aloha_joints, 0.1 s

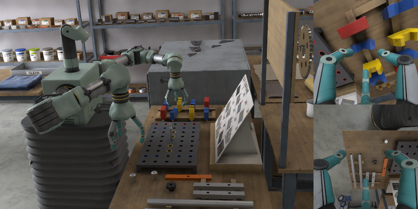R joints 140 73 -116 126 -109 124 128, 328 -360 261, 0 0 -100, 50 87 0, 104, tips 0 -60 146, 52 30 147, -52 30 147. L joints 93 69 -93 107 -128 112 99, 438 416 109, -1 6 -100, -14 99 6, 67, tips 0 41 147, 36 -20 147, -36 -21 147. Torso joints 277. Base. Camera 659 -1591 867, -15 92 -35, 99 14 -7
[1.620, 1.209, -1.618, 1.863, -2.235, 1.956, 1.726, 0.47, 0.000, 0.041, 0.147, 0.036, -0.020, 0.147, -0.036, -0.021, 0.147, 2.451, 1.269, -2.023, 2.197, -1.900, 2.171, 2.240, 0.73, 0.000, -0.060, 0.146, 0.052, 0.030, 0.147, -0.052, 0.030, 0.147, 0.277, 0.000, 0.000, 0.000]

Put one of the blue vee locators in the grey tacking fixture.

[1.633, 1.223, -1.639, 1.884, -2.228, 1.930, 1.519, 0.47, 0.000, 0.042, 0.147, 0.036, -0.020, 0.147, -0.036, -0.021, 0.147, 2.451, 1.269, -2.023, 2.197, -1.900, 2.171, 2.240, 0.73, 0.000, -0.060, 0.146, 0.052, 0.030, 0.147, -0.052, 0.030, 0.147, 0.277, 0.000, 0.000, 0.000]
